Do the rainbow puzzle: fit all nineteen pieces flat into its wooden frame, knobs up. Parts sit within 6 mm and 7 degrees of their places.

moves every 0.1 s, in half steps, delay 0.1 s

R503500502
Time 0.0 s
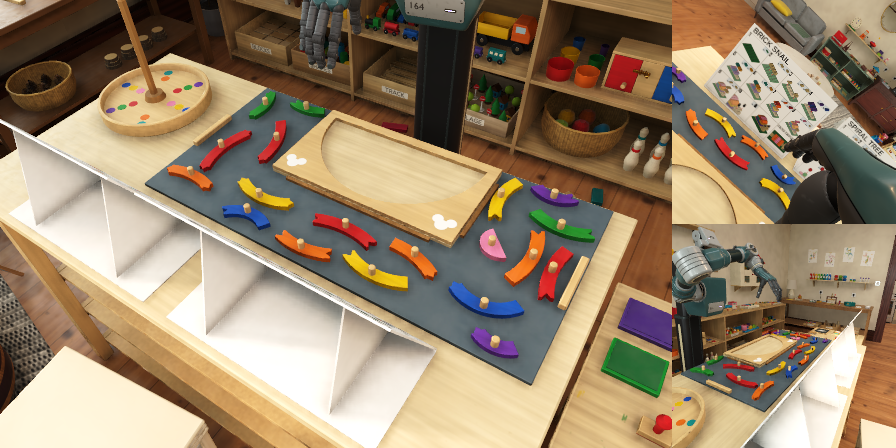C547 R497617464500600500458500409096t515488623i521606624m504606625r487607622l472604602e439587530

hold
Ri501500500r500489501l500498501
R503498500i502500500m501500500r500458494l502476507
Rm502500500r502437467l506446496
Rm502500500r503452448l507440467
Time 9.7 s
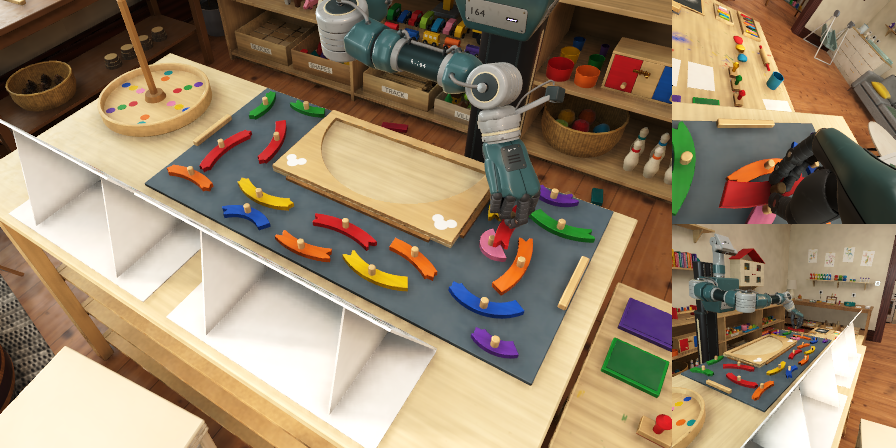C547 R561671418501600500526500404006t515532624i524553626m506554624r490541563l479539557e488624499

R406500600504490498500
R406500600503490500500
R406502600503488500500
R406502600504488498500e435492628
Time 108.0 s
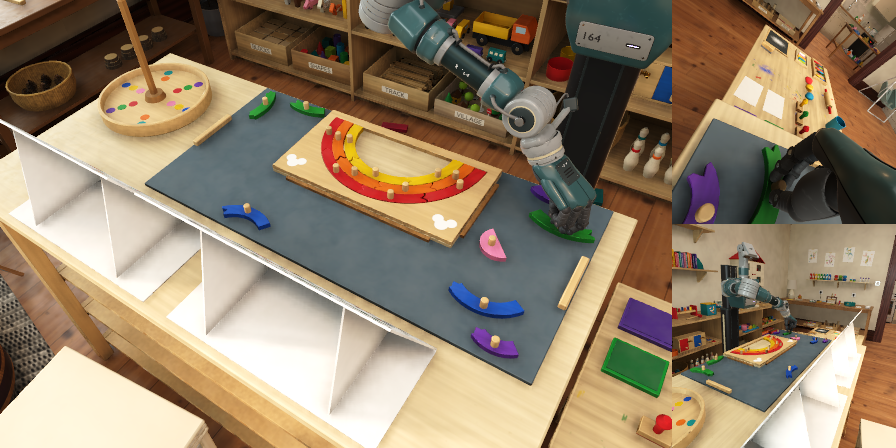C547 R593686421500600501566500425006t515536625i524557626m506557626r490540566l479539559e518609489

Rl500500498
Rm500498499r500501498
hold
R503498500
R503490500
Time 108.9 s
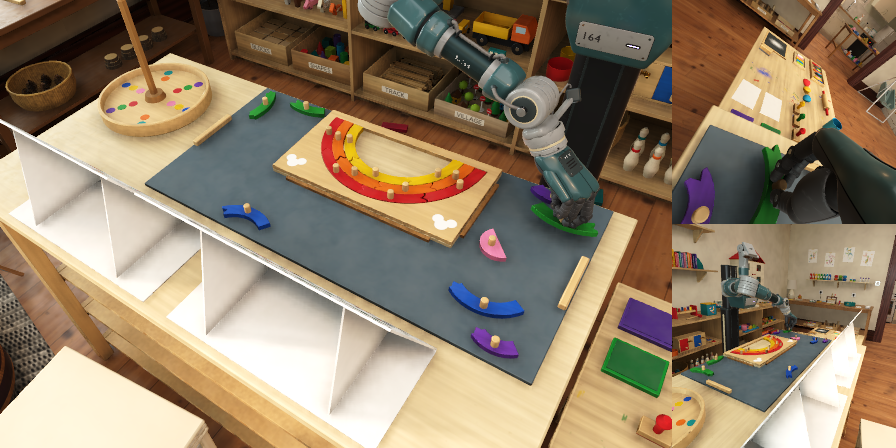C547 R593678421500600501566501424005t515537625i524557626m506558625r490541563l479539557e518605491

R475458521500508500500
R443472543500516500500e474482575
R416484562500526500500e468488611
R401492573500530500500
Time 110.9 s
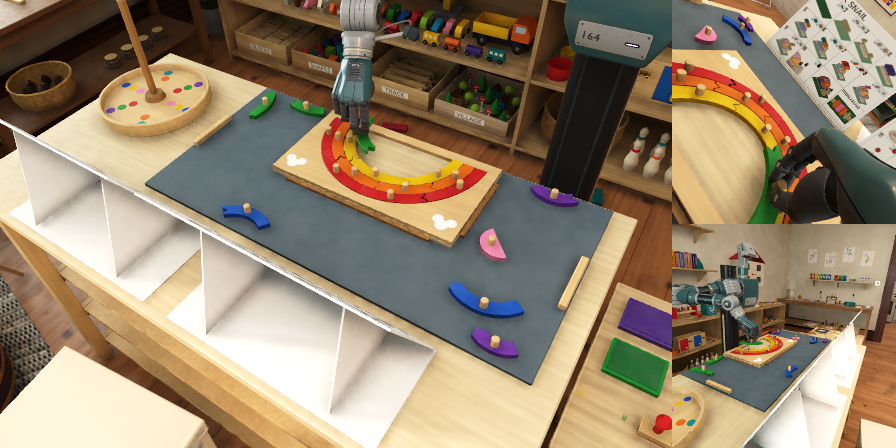C547 R504675484501600500480500402005t515537625i524557626m506558625r490541562l478539556e532622586

hold
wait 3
R502498497
hold
hold
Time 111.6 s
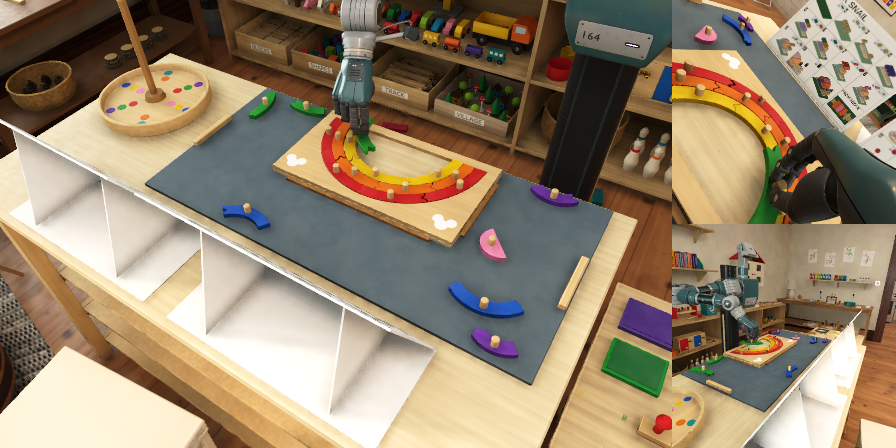C547 R504675484501600500480500402005t515537625i524557626m506558625r490541562l478539556e531622586

hold
R500508503500498497500
R499518504498496493500
R499522502
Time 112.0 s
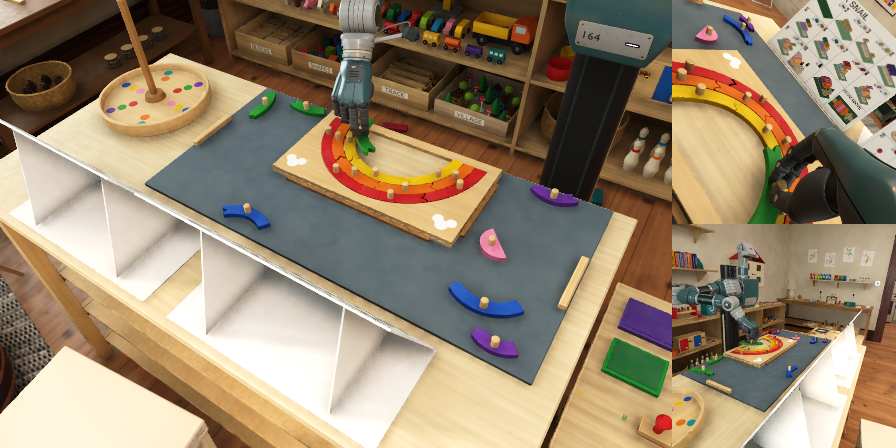C547 R504677484503600500481500402005t515537625i524557626m506558625r490541562l478539556e531622586

R503524500
R504522501
R503520500
R502516501
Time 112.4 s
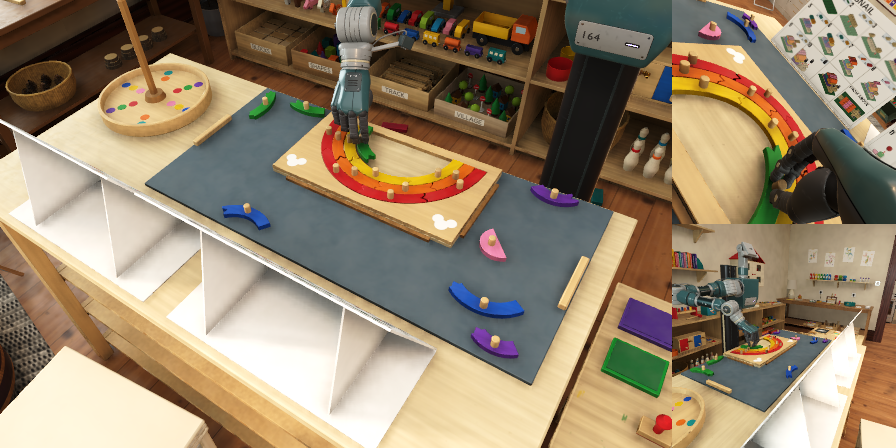C547 R504682484504600499482500402005t515537625i524557626m506558625r490541562l478539556e531621586

R502510501500502500500
R500504503500504500500
R499500504500504500500
R499498504500504500500
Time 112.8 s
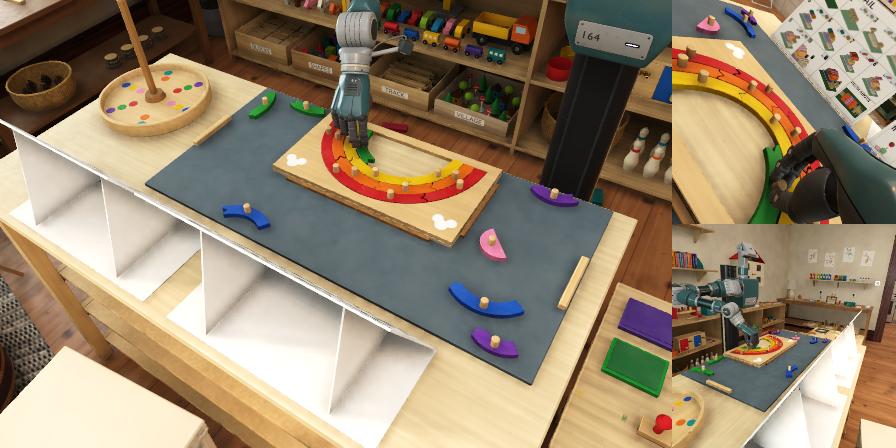C547 R504684485504600499480500402005t515537625i524557626m506558625r490541562l478539556e531621586

R500498503499504502500
hold
R502500501
hold
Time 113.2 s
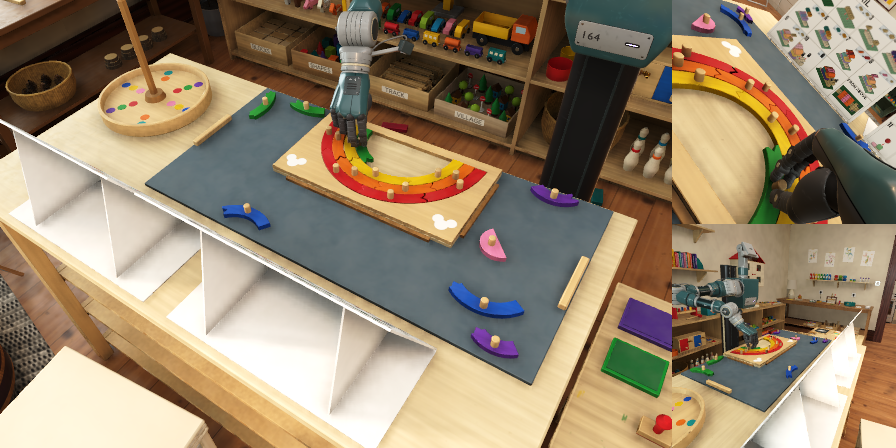C547 R503684485504600499478500402005t515537625i524557626m506558625r490541562l478539556e531621586

R503500500
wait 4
Rt501502500i500499500m500499500
R503502500t500499500i500499500m500499500
Ri500501500m500501500
R502500501t500498500i500502500m500502500
R502494501t500497500i500503500m500503500
R503484500t500496500i500503500m500503500
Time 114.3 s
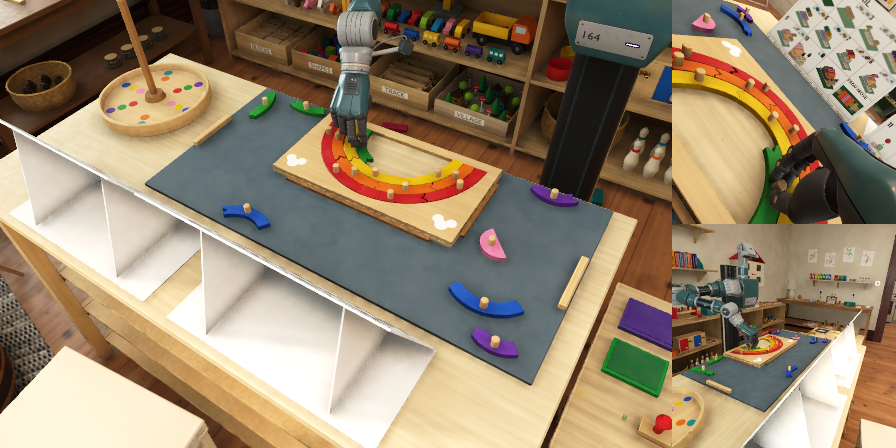C547 R503684485504600499478500402010t515535625i524559626m506560626r490541562l478539556e531621586

R503468500t500493500i500507500m500507500r500500501l500500501e505508504
R502460501m500504500r500500502l500500502e506512505
R493464510500502500500t500497500i499503500
R477472521500506500500i499501499r500500502l500500502
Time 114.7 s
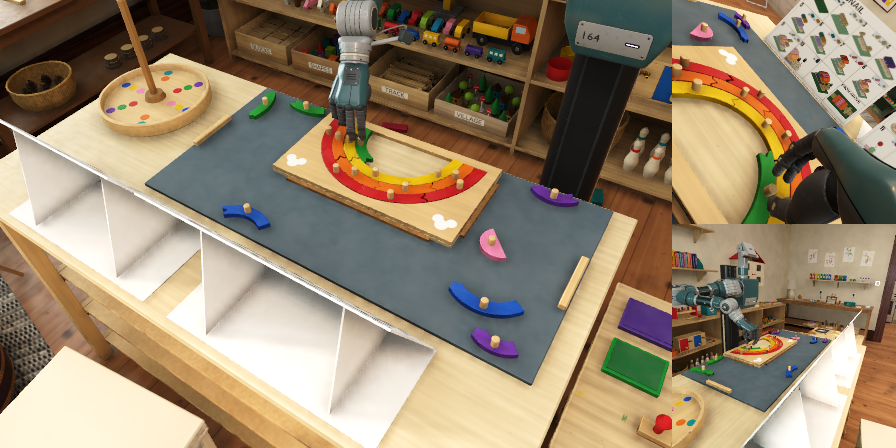C547 R502677486504600499477499403022t515528625i524565626m506565626r490541564l478539558e533623587

R450482540502510501500i500500499l501500501
R426490560502514501500r500499501
R414496573502516501500e518510516
R407498578502518501500t500500499e513514510
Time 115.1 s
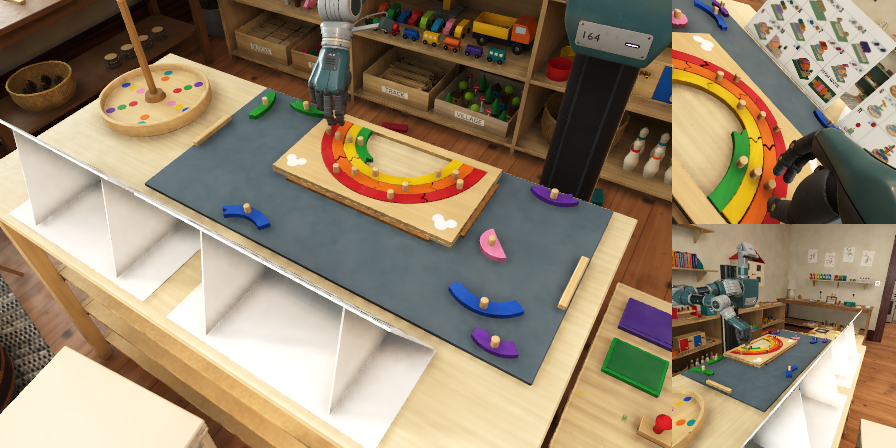C547 R487674497503600499468500405022t515528625i524565625m506565626r490540566l479539559e536624591

R404498579502518501500e506508505
R404500579500518503500e500500500
R404500579502518504500e493502492
R406500577503518502500
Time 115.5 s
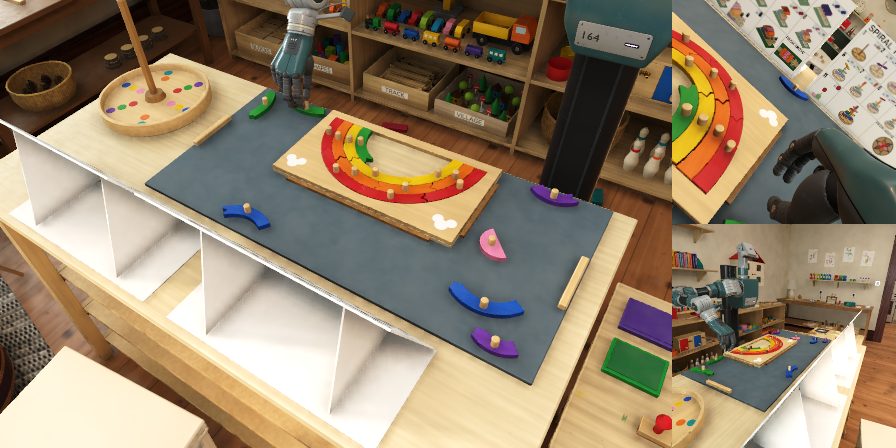C547 R466674514502600499455500411022t515528624i524565625m506565626r490540566l479539559e536626591

R410502571503518502500
R420508565500516503500
R443522547500512503500
R466534529
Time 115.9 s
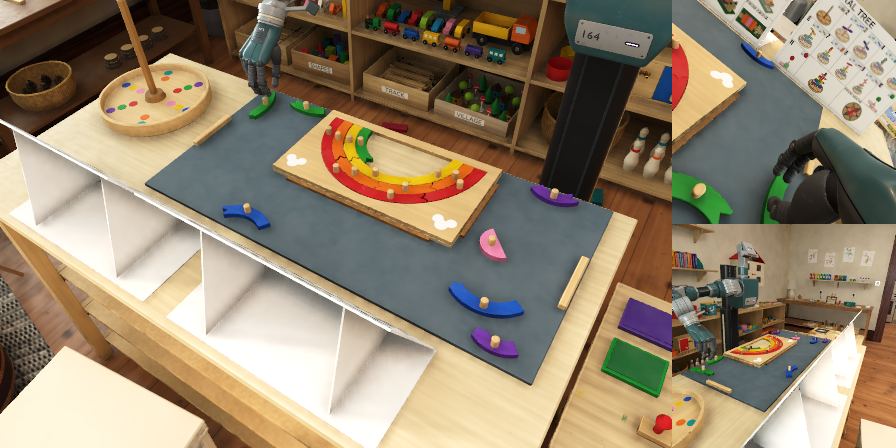C547 R448677528501600499445500416022t515528624i524565625m506565626r490540566l479539559e532623587

R486524512502502501500
R498506503502502501500
hold
hold
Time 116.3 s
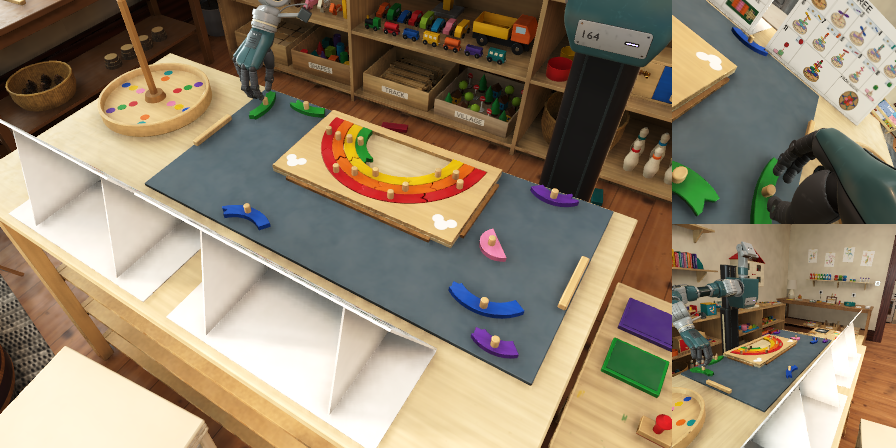C547 R446680530501600500444501417022t515528624i524565625m506565626r490540566l479539559e531623586

hold
R504510501
R504520501
R503522500
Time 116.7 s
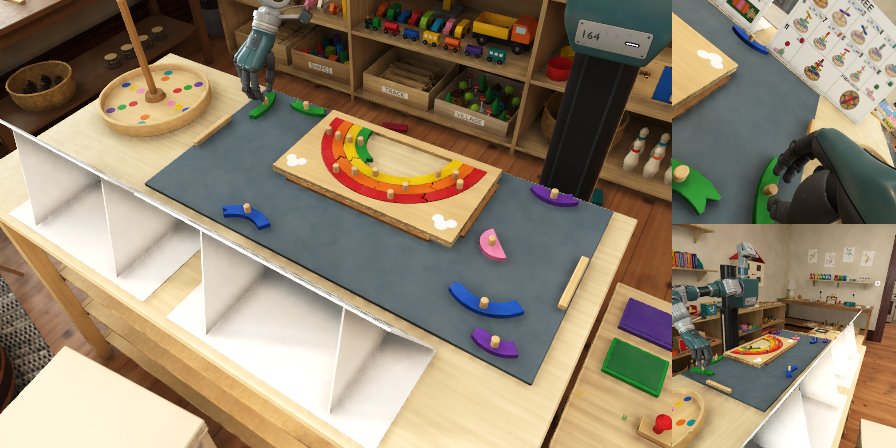C547 R446682530501600500444501417022t515528624i524565625m506565626r490540566l479539559e531623586

R503520500t500502500i500498500m500497499
R503514500t500504500i500496500m500494499
R504506498i500496500m500495500
Rt500503500i500496500m500496500
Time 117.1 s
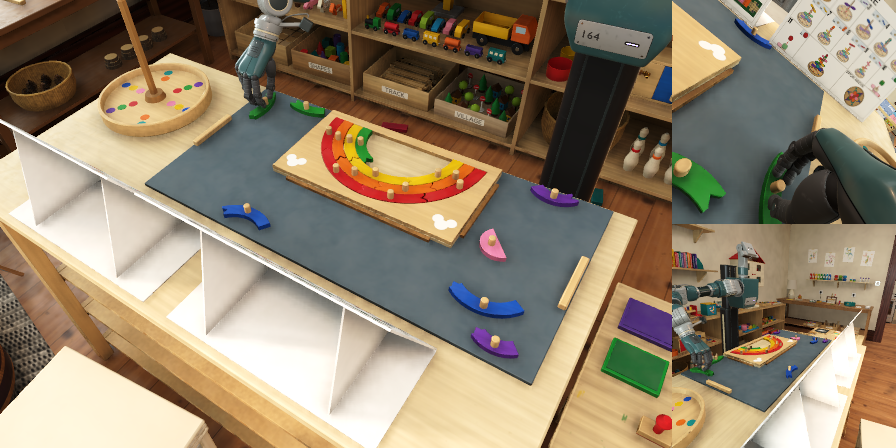C547 R446686530501600500444501417014t515532624i524562625m506560625r490540566l479539559e531623585

Rt500503500i500496500m500496500
Rt500503500i500496500m500495500
Rt500503500i500495500m500496500
Rt500499500i500495500m500495500
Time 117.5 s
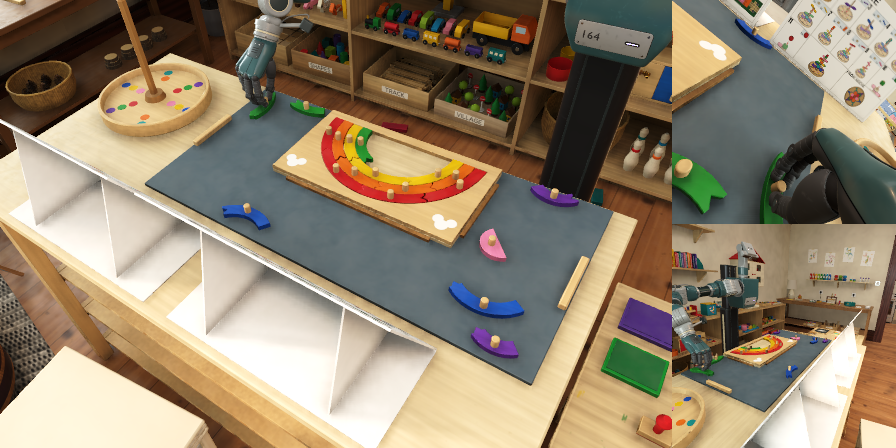C547 R446686530501600500444501417007t515534624i524557625m506556625r490540566l479539559e531623585

Ri500495500m500501500
Rt500504499i499499499m500499499
Ri499501499r500501498l500500499
Rt501506499i499500499l500500498
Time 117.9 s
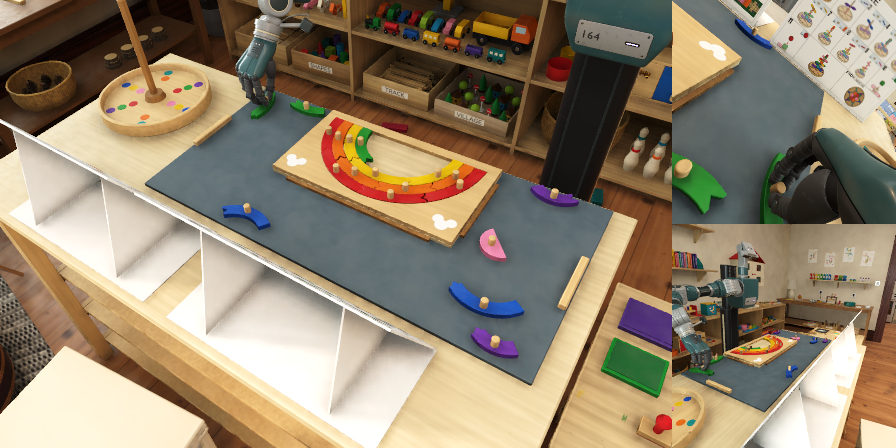C547 R446686530501600500444501417007t515533624i524555625m506555625r490540566l479539559e531623585

Rt501504500i500499500r500500498
R503492500
R503482500t500503499m500498499r500500499l500500499
R503466500
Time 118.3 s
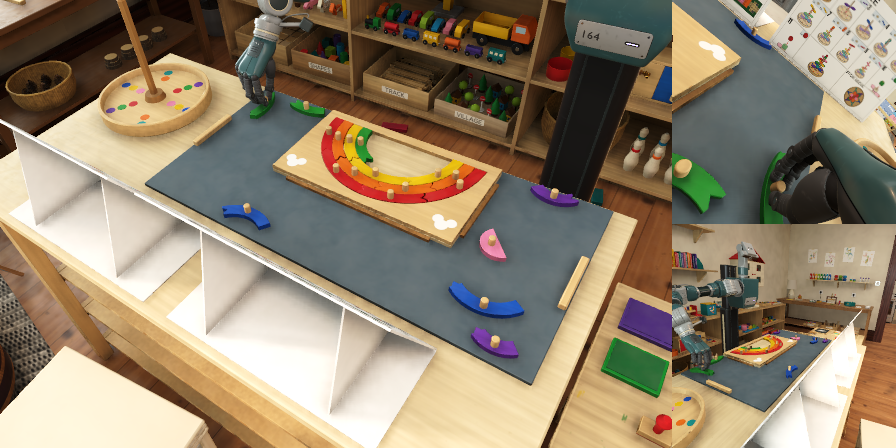C547 R446685530501600500444501417006t515534625i524556626m507555625r490540563l479539557e531623585

R504450501e505508504
R509446494500504500500
R519452484500510500500
R538466466500522500500
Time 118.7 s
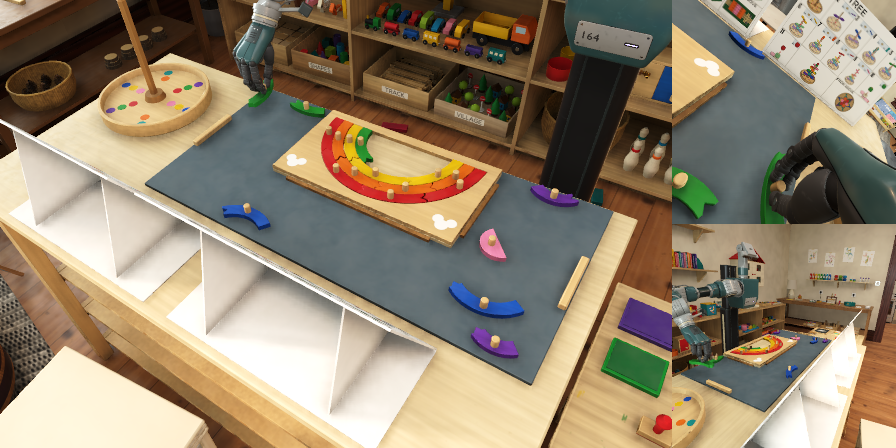C547 R447674528501600500441500419006t515534624i524556626m507555625r490540563l479539557e533624587

R560478445500538500500
R577486430500550500500e523500522
R583494422498554499500e512498511
R584498420498556499500e494492495
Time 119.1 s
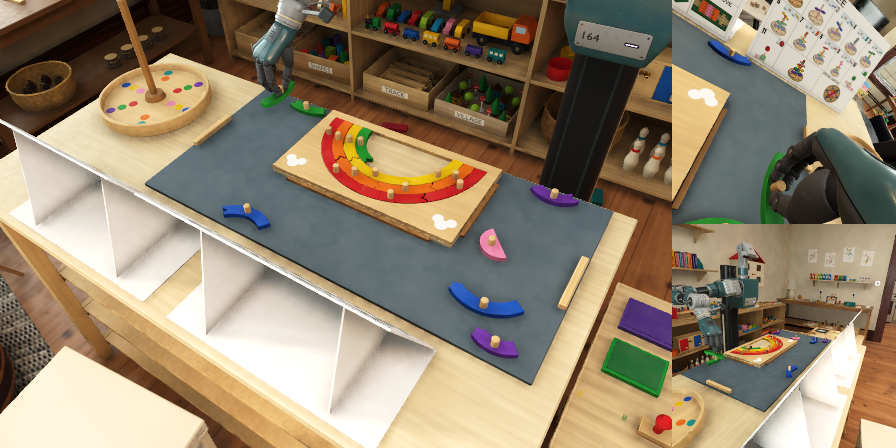C547 R462671515501600500418500443006t515534624i524556626m507555625r490540563l479539557e537624591

R586500417498558499500e473488475
R590498412498560499500e455484457
R590496412498560499500
R590498412498560499500
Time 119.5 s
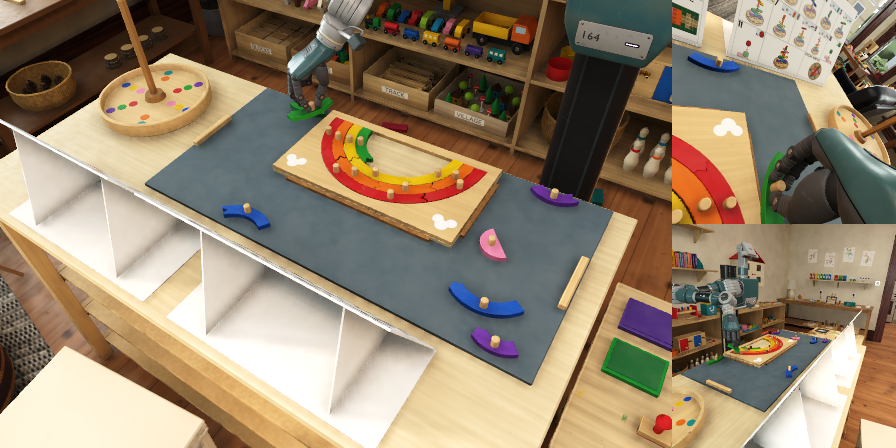C547 R482671497501600499402500483006t515534624i524556626m507555625r490540563l479539557e528620583

R591500413500562497500
R591500413500562497500
R591500413498560499500
R590500415498560499500e453464338
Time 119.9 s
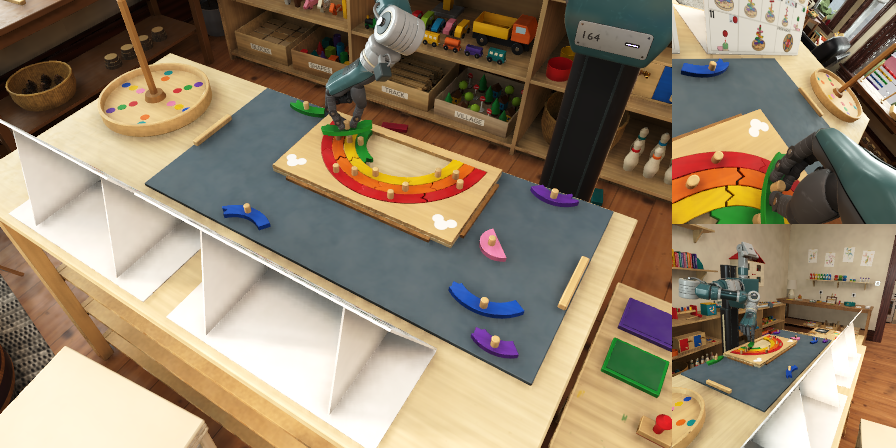C547 R501671478500600497404500527006t515534624i524556626m507555625r490540563l479539557e512610554

R587498420500556497500e473470338
R574504433500548497500e490486363
R552520454500534497500e499504404
R531528475500520497500e502512444
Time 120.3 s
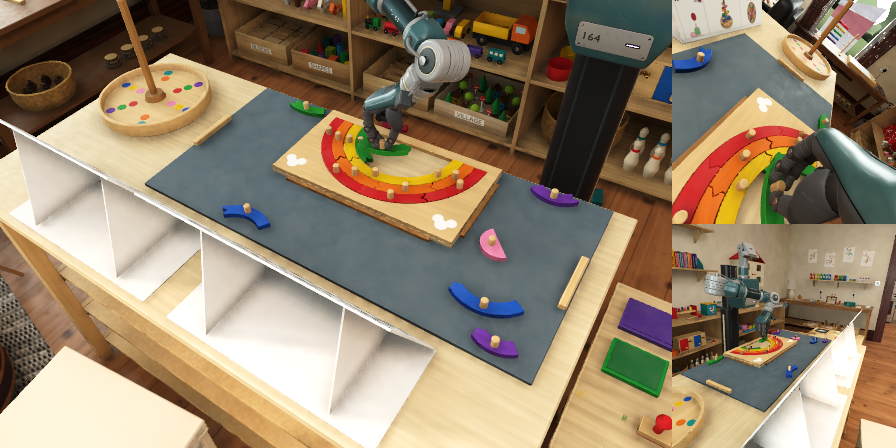C547 R516673464499600498419500558006t515534624i524556626m507555625r490540563l479539557e509607525

R514516491e501504478
Re501500496
R503498500500502500500
hold
